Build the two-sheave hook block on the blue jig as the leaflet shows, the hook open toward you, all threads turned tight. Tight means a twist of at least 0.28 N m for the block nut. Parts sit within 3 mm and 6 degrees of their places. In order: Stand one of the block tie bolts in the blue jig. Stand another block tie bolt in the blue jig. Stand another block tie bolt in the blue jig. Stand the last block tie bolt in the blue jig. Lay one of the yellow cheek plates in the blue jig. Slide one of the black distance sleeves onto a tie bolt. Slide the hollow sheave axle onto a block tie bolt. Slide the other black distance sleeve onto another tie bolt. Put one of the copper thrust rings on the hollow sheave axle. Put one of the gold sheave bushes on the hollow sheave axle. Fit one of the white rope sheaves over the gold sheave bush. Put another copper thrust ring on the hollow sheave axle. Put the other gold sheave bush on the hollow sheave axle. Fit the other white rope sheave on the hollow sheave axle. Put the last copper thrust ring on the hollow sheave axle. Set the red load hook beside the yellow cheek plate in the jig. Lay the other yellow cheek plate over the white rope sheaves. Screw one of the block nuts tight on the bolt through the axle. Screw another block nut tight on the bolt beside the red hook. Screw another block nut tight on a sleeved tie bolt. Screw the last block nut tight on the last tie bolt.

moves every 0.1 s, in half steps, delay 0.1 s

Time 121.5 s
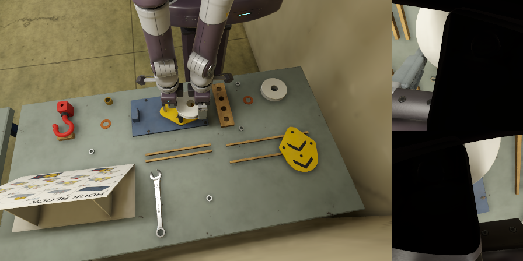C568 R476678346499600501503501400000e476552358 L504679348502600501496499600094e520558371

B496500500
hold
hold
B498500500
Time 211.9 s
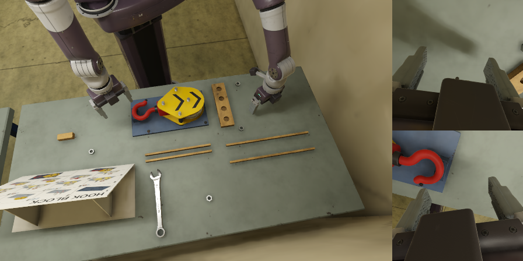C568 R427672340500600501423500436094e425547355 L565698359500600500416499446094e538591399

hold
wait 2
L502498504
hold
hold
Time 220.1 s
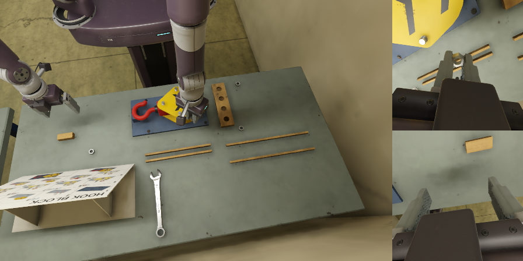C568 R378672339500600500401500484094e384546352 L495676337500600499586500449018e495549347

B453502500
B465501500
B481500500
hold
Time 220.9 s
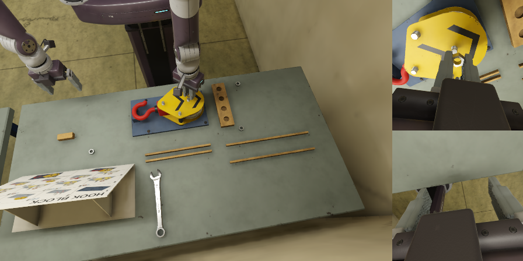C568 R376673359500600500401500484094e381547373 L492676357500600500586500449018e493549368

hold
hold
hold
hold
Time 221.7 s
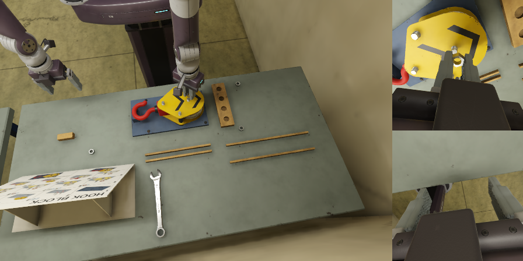C568 R376672359500600500401500484094e381547373 L492677358500600500586500449018e492550368

L494518501
L496516502
L501510502
L501508502
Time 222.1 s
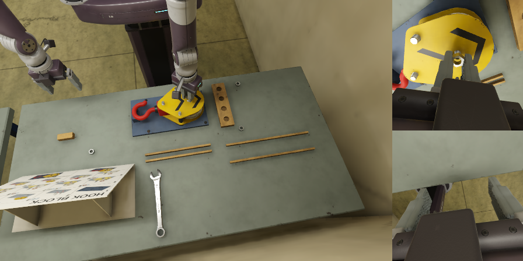C568 R375672359500600500401500484094e381547373 L491682358500600500586500449018e491555368

L501506502
L501504502
hold
L501498502
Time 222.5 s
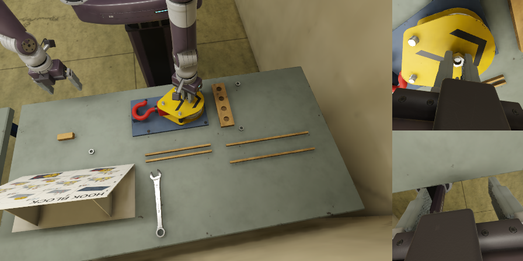C568 R376672359500600500401500484094e381547373 L491683358500600500586500449018e491556368

hold
hold
L501502502
L501504502
hold
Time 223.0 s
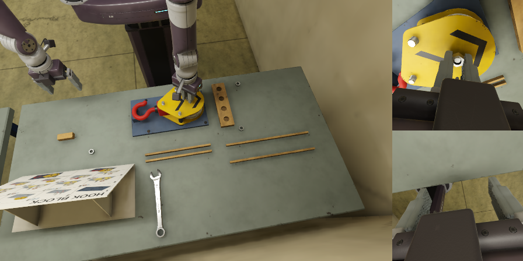C568 R376672359500600500401500484094e381547373 L491683358500600500586500449018e491557368

hold
L501502502500548500500
L501502502499596498500
L501502502499612498500
L501502502499610498500
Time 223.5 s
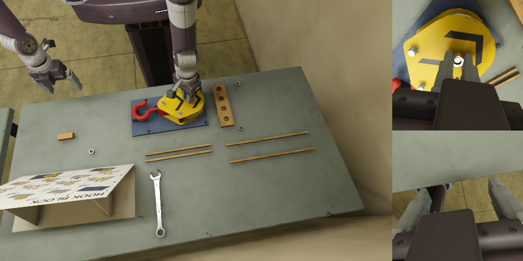C568 R375672359500600500401500484094e381547373 L491683358500600500565500424018e491557368

L502502504499614498500
L502502504497618499500
L503502501499618498500
L503502501499618498500
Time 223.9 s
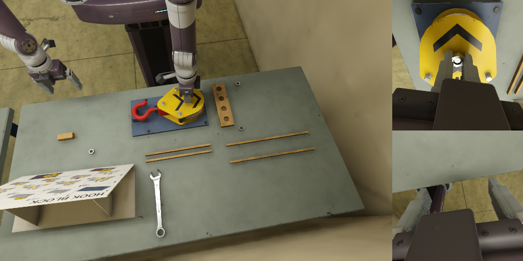C568 R375672359500600500401500484094e381547373 L490683359500600499487499401018e491557368

L503502501499620498500
L503502501499620498500
L504502500499620498500
L504502500499620498500
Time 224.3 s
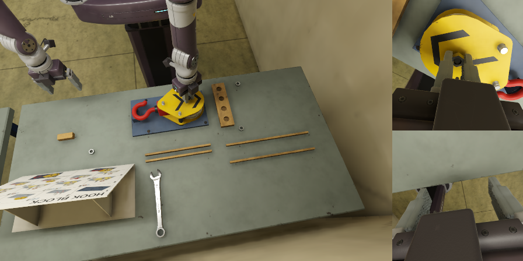C568 R375672359500600500401500484094e381547373 L490683359500600499416499446018e491557368

L504502498501622497500
L504502498500620496500
L504502498498618496500
L504502498498618496500
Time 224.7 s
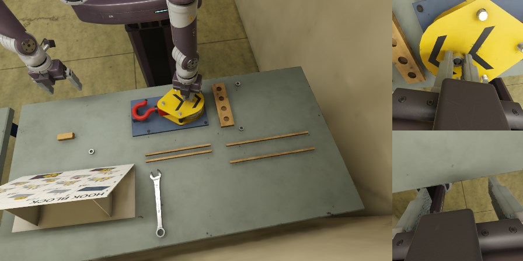C568 R375672359500600500401500484094e381547373 L491683359499600500405499530018e492557367

L504502498499620498500
L504502498498620496500
L503502496498618496500
L503502496498620496500
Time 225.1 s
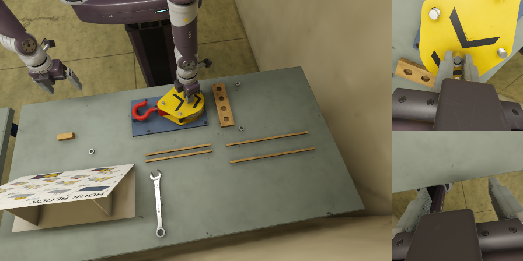C568 R375672359500600500401500484094e381547373 L491684359499600500471500596018e492557368

L503502496498620496500
L501502497498618496500
L501502497498618496500
L501502497497618499500
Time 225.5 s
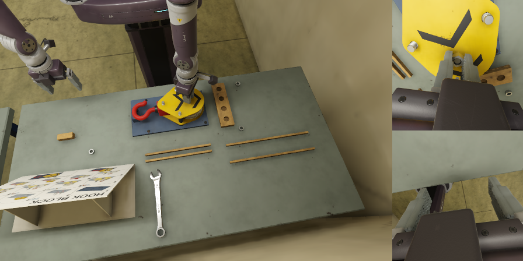C568 R375672359500600500401500484094e381547373 L491684359500600500545500589018e491557367

L501500497497582499500
L502500499497534499500
hold
hold
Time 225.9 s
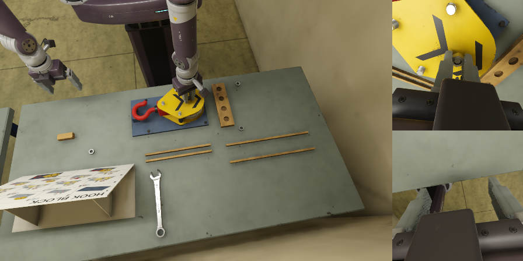C568 R376672359500600500401500484094e381547373 L491684359499600500587501550018e491557368

L502500499499494498511
L502500499500480500500
L502500499498444501500
L502498499498406501500
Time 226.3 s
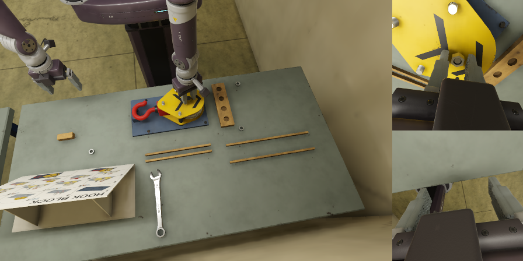C568 R375672359500600500401500484094e381547373 L491684358500600500583500555029e491557367

L502498504500386500500
L502498504501384502500
L500500504499384503500
L501500502499384503500
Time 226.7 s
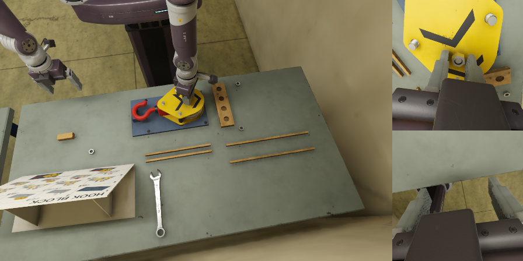C568 R375672359500600500401500484094e381547373 L491684358500600500522500598029e491557367

L500498504501384502500
L502498504501386502500
L500498504501384502500
L500500504501386502500
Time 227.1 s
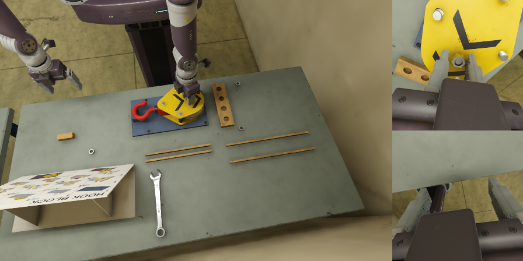C568 R376672359500600500401500484094e381547373 L491684358500600500440500580029e491557368

L500500504499384503500
L501498502498384501500
L501498502501384502500
L500498504501384502500
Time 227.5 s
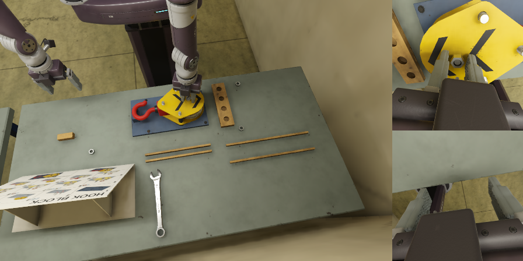C568 R376672359500600500401500484094e381547373 L491684358500600499400500507029e491557368

L502500504499384503500
L501498502499384503500
L502500504501386502500
L499500503501384502500
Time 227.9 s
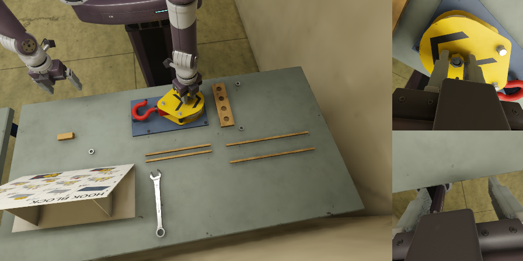C568 R376672359500600500401500484094e381547373 L491683358500600500439500421029e491557367

L499498503499384503500
L502498504498384501500
L503498501499390503500
L501498502501392502500
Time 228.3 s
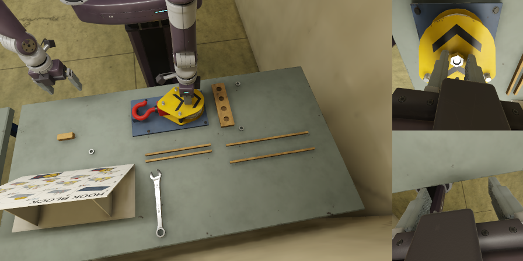C568 R375672359500600500401500484094e381547373 L491684358500600499519499402029e491557368

L501498502501392502500
L501498502501390502500
L501498502498424501500
hold
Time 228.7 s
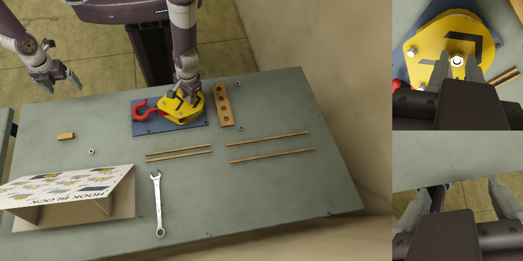C568 R376672359500600500401500484094e381547373 L491683358500600500578500438029e491557368

L499498503500496500500
L501498502
hold
hold
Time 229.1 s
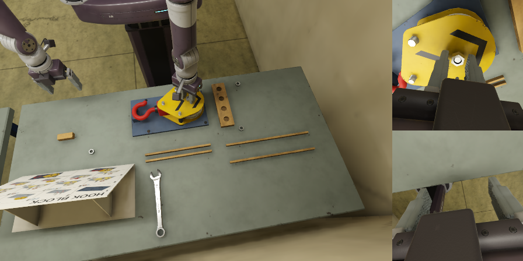C568 R375672359500600500401500484094e381547373 L491683358500600500586500450029e491557368

hold
L500498504500506500471
L499498503500520500500
L501500502499558498500
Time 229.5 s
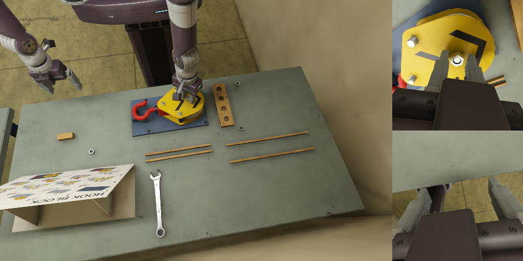C568 R376672359500600500401500484094e381547373 L491683358500600500585500448019e491557368

L501500502499594498500
L501500502500614500500
L503500501500616500500
L503500501499616498500
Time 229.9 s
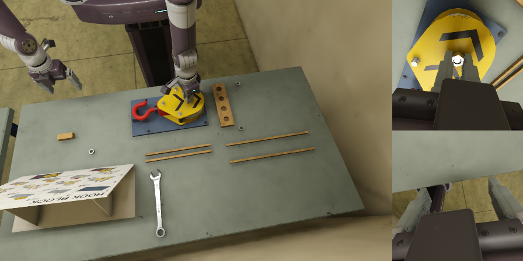C568 R375672359500600500401500484094e381547373 L491683358500600500541500409018e491557367

L503500501499616498500
L503500501497616499500
L503500501497616499500
L503500501499616498500
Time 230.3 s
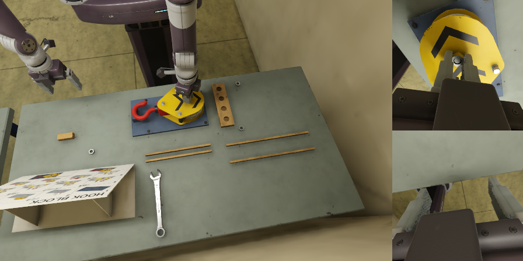C568 R375672359500600500401500484094e381547373 L491683358500600500457500410018e491557368

L504500500499614498500
L504500498499614498500
L504500498499614498500
L504500498499616498500
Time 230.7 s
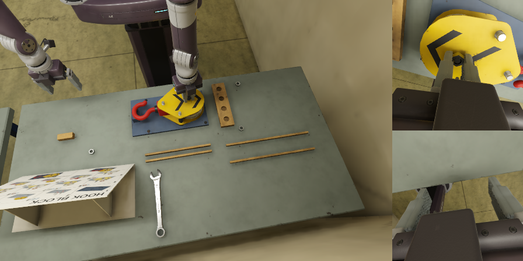C568 R375672359500600500401500484094e381547373 L491683359500600500401500484018e492557367

L504500498499616498500
L502500499500616496500
L502500499498616496500
L504500498498616496500
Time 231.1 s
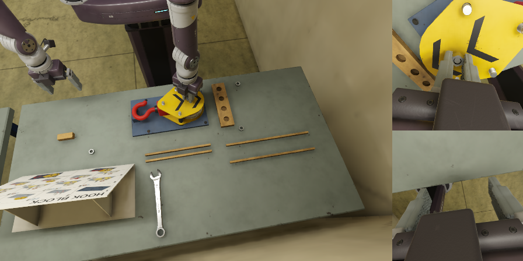C568 R375672359500600500401500484094e381547373 L491683359500600500424500565018e492557368

L504500498499616498500
L501500497498614496500
L501500497498616496500
L502500499498616496500
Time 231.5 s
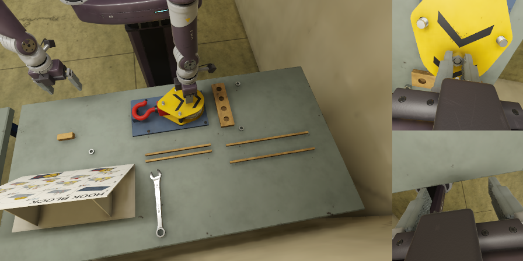C568 R375672359500600500401500484094e381547373 L491683359500600500500500600018e491557367

L502500499499614498500
L502500499499614498500
L502500499499608498500
L502498499497568499500
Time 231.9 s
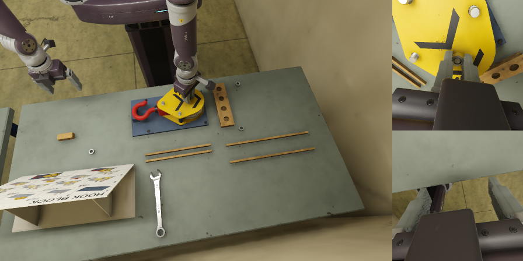C568 R375672359500600500401500484094e381547373 L491684359500600500568500573018e491557367

L502498499497524499500
hold
hold
hold
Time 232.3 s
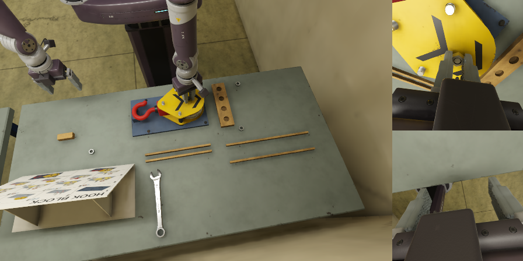C568 R375672359500600500401500484094e381547373 L491684359500600500587500549018e491557368

L502498499500492500511
L502498499500480500500
L502498499498444501500
L501500502498406501500
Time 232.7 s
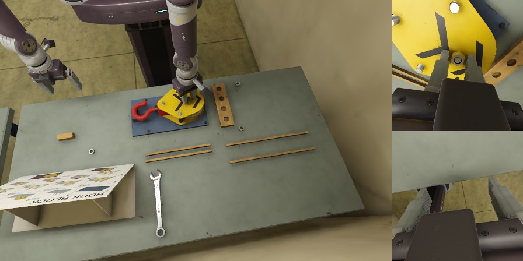C568 R376672359500600500401500484094e381547373 L491684358500600500576500565029e491557367

L502498504498386501500
L500498504501382502500
L501498502501382502500
L502500504501384502500
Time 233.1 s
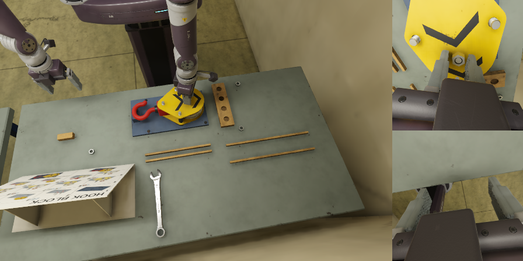C568 R375672359500600500401500484094e381547373 L491683358500600500500500600029e491557367

L502500504499384503500
L500500504499384503500
L500500504501384502500
L500498504501384502500
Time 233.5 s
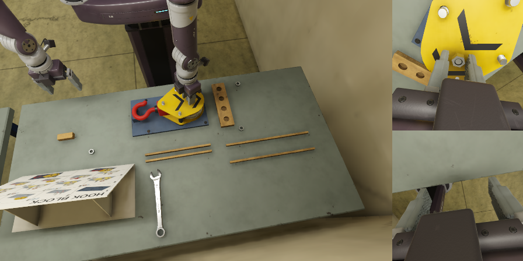C568 R376672359500600500401500484094e381547373 L491684358500600499424500565029e491557368

L501500502501386502500
L501500502498384501500
L502500504501384502500
L500498504499384503500
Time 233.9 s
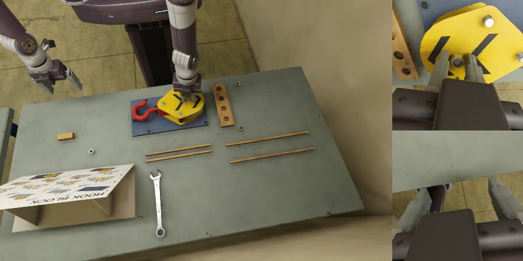C568 R375672359500600500401500484094e381547373 L491684358500600499401500485029e491557368

L500500504501388502500
L501498502501394502500
L501498502499392503500
L502500504499388503500
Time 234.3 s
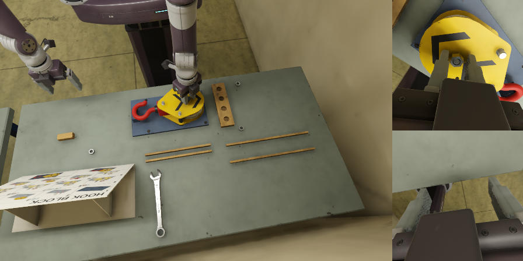C568 R376672359500600500401500484094e381547373 L491684358500600500444500417029e491557368

L499498503499386503500
L499498503501384502500
L501498502501382502500
L502500499501384502500
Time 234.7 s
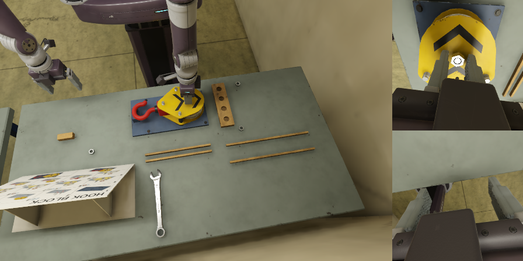C568 R376672360500600500401500484094e381547373 L491684359500600500515500401029e491557368

L501498502498384501500
L501498502498386501500
L501498502500422500500
L501500502501468502500
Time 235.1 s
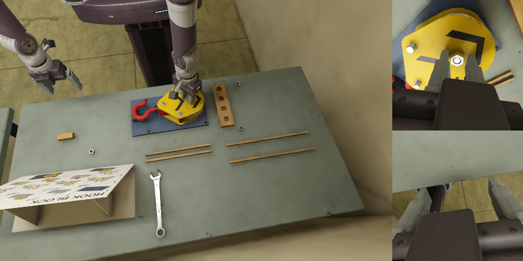C568 R376672359500600500401500484094e381547373 L491683358500600499583500444029e491557368

L501500502
L501498502
hold
L501498502499502498471
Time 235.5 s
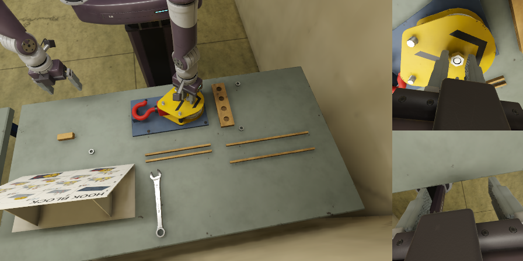C568 R376672359500600500401500484094e381547373 L491684358500600500586500450029e492557368

L501498502499506498500
L501500502500514500500
L501500502500548500500
L502500504500590500500
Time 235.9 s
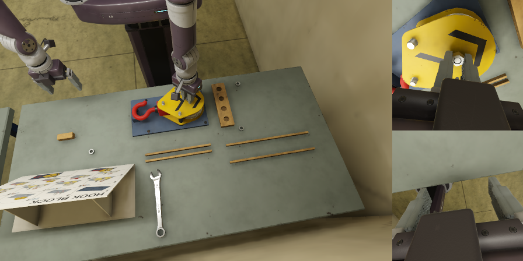C568 R375672359500600500401500484094e381547373 L491684358500600500581500442018e491557368

L502500504499612498500
L502500504499616498500
L503500501499616498500
L503500501499614498500
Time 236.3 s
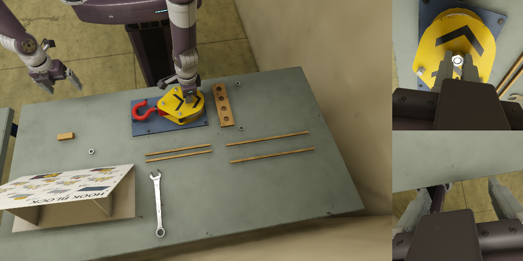C568 R375672359500600500401500484094e381547373 L491684358499600500503500400018e491557368

L503500501499616498500
L504500500498616496500
L504500500496618497500
L503500501497616499500
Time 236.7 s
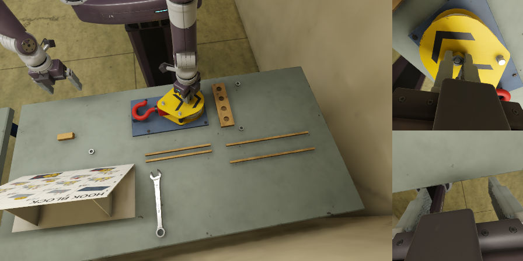C568 R375672360500600500401500484094e381547373 L491684358500600500434500425018e491557369

L503500501499616498500
L504500498499614498500
L504500498499614498500
L504500498501616497500
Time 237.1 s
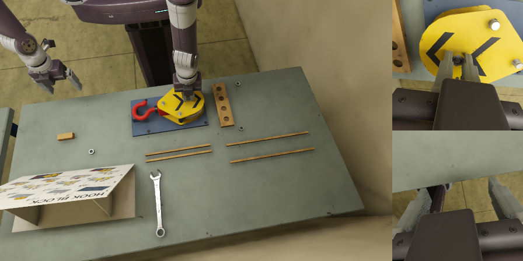C568 R375672359500600500401500484094e381547373 L491684359499600499400499501018e491557368

L503500496501616497500
L503500496498616496500
L501500497498616496500
L501500497498616496500
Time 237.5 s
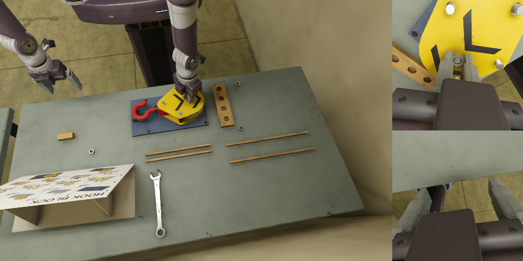C568 R375672359500600500401500484094e381547373 L491684359499600500436500577018e492557367

L501498497499614498500
L501498497499616498500
L501498497498616496500
L502498499496616497500
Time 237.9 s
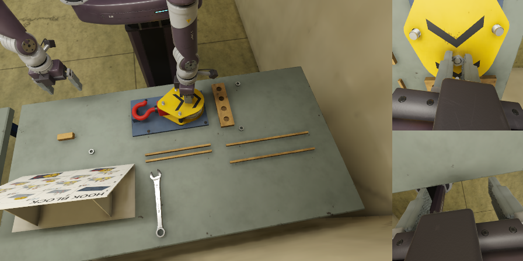C568 R376672359500600500401500484094e381547373 L491684359500600500527500596018e491557367

L502498499497616499500
L502498499499612498500
L502498499499576498500
L502498499497530499500
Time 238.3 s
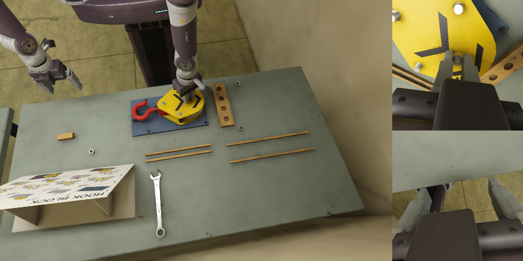C568 R375672359500600500401500484094e381547373 L491684358499600500586500552018e491557367

L502498499497506499500
hold
hold
hold
hold
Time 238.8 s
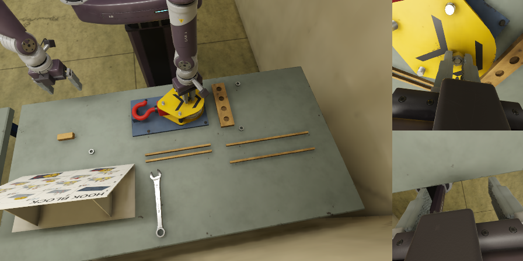C568 R375672359500600500401500484094e381547373 L491684358500600500587501549018e491557368

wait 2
L504498498500492500511
L504498498500480500500
L503500501500444500500
L499500503498406501500
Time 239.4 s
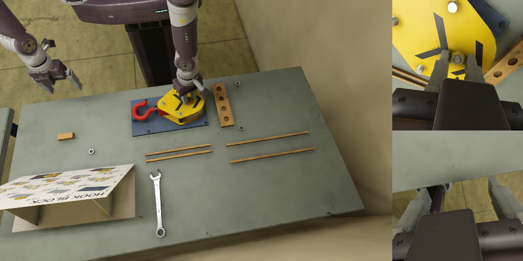C568 R376672359500600500401500484094e381547373 L491684358500600500581500559029e492557367

L499498503498386501500
L501496502498382501500
L502498504501384502500
L502500504501384502500
